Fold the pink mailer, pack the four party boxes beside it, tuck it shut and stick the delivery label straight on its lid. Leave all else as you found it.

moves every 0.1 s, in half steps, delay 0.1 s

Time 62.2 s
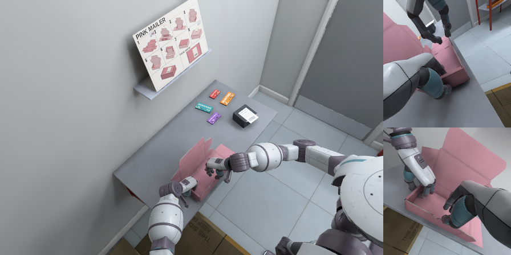C554 R521813400495600492421501561016t521540653i530575654m506577654e644798427 L485833380499600498444498417004t522452651i530429653m506426653e476741256

R515474635470502525500t500502500i500499500m500499500
R514480634470504525500t501509498i500494498m500497499
R509486633470504525500t500499500i500499500m500498500e581470520
R498504625470502525500t499501501i500499501m500496501
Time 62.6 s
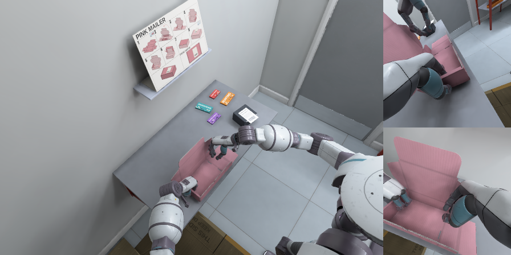C554 R524808427478593471422501562006t522546652i530571653m506574653e664793433 L485833380498600498445498417004t522452651i530429653m506426653e476741255

R485522619470502525500t499500500i500501500m500500501
R476544608471502524500t501513496i500493497m500497498
R468552597474502523500t502517495i500490497m500495498
R465558592475502522500t502519493i499489496m501493497
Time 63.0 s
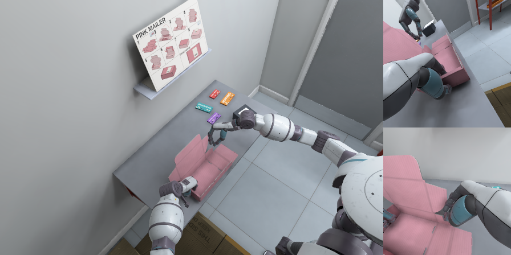C554 R520812450463579452421501562000t522551650i530567652m506571653e671790434 L485833380498600498445498417004t522452651i530429653m506426653e476741256

R466554584476504520500
R478536553484504513500t501507498i499493498m500499500
R492516519t500492503i501503502m499502503
Rt500494503i501502502m499500503
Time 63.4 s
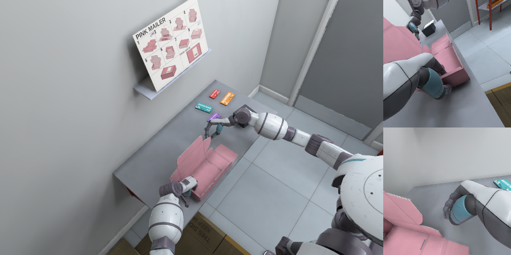C554 R515820463453566441422500563000t521554650i529568653m506567652e664795431 L485833380498600498444498417004t522452651i530429653m506426653e476741255

Rt500496502i501500501m500498501
Rt500500501i500497500m500497500
Rt500502500i500496500
R495506504t501503499i500497499
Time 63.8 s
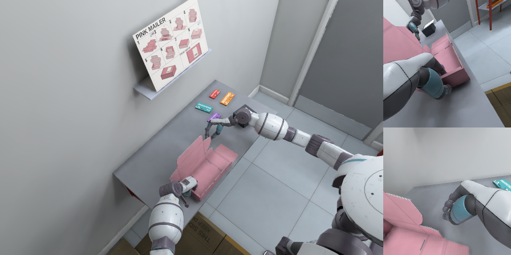C554 R515820463453567442422500563000t521549653i530567655m506565654e664795431 L485833380498600498444498417004t522452651i530429653m506426653e476741256

R495506504t502515495i499491496m501495498
R495506504t503525490i499484493m501491496
R496504502t503522491i499485494
Rt502513494i500491496m500496498
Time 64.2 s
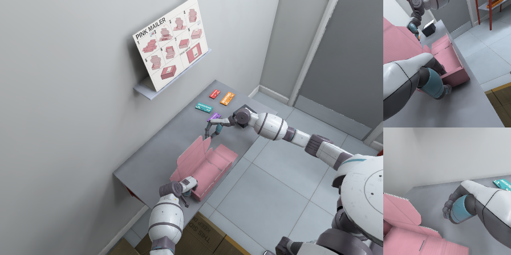C554 R514821463453567442422500563000t521553652i530565654m506562653e664795431 L485833380498600498444498417004t522452651i530429653m506426653e476741256

Rt501506497i500495498m500499499
R495508497t500498500i500501500m500501501
R482530477500502500500t500497501m500502501
R474550457t500498500
R486548446500502500500
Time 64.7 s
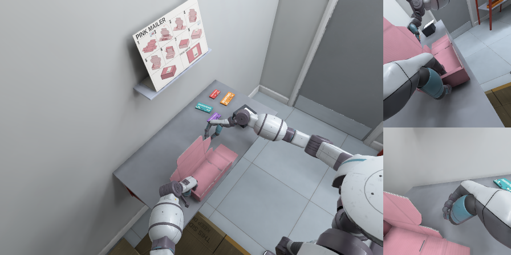C554 R514822463453567442423500563000t521552652i530566654m506563654e663796430 L485833380498600498444498417004t522452651i530429653m506426653e476741256

R507532444503504500500
R529516442506506499500t502511496i500493497m500496498
R538504439510508500500t503522491i499486494m500493496
R533498433520512499500t503521491i499486494m501492496
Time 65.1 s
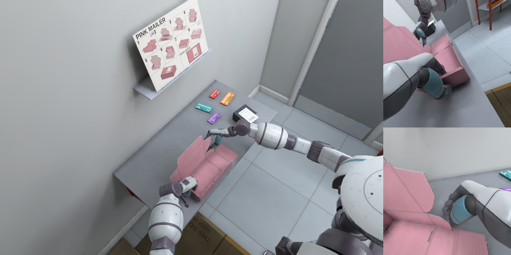C554 R514830449451568445425499566000t521551651i530566654m506563654e668801424 L485833380499600498444498417004t522452651i530429653m506426653e476741255

R521496424529516501500t502512496i499491497m501496498e542546437
R506494429535518502500t501504499i500496499m500499500e516572401
R495496433539520503500t501499500i500499500m499500500e495582382
R482496439544522504500t501501500i500498499e477580372
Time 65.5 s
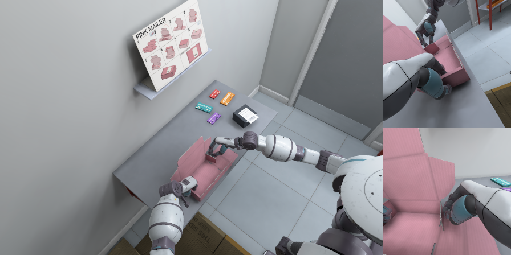C554 R519829435446577466432484572000t520554651i530566654m506562653e677810411 L485833380498600498444498417004t522452651i530429653m506426653e476741256

R473498444548522504500t501503500i499497499m500499500e463574362
R466502454551520504500t501505499i499496499e453562362
R461506465554518503500t502506498m501499499e450550370
R466504479542512503500t502507498i500494498m501498499
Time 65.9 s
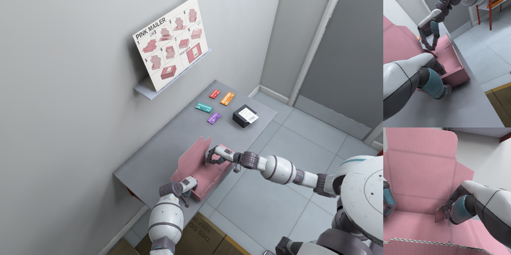C554 R515828425441581502444457571000t520553652i530566654m505562654e671826383 L485833380498600498444498417004t522452651i530429653m506426653e476741256

R475498490526506501500
R501482506497500498500t501504498i500496498m500500499
R529470511468492497500t501499500i500500499m500502500
R541462514459488496500t500491501i500506501m500508501
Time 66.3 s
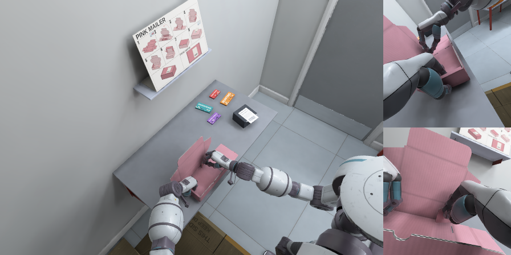C554 R511826423441578519448445565000t521553652i531565654m506563654e665829373 L485833380499600498444498417004t522452651i530429653m506426653e476741256

R540464513462488495500t500493502i500505501m500505501
R537470514466486496500t500492501i500506501m500507500
R537474516469486495500t500497501i500502500m500503500
R541480519471486497500t500495500i500504500m500505500
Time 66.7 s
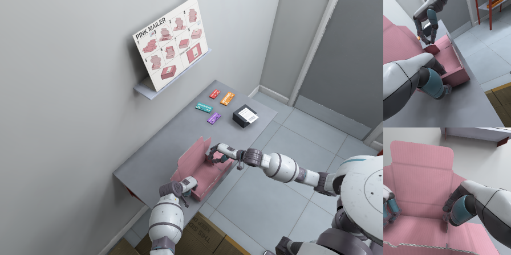C554 R520818424442581493442465573005t521545653i531571655m506569654e674822390 L485833380498600498445498417004t522452651i530429653m506426653e476741255

R543486518473486496500t501498500i499501500m500502500
R546492518475486497500t501496500i499504500m500504500
R548496519477488498500t501499500i499501500m500501500
R548500519477488498500t500496500i500504500m500504500
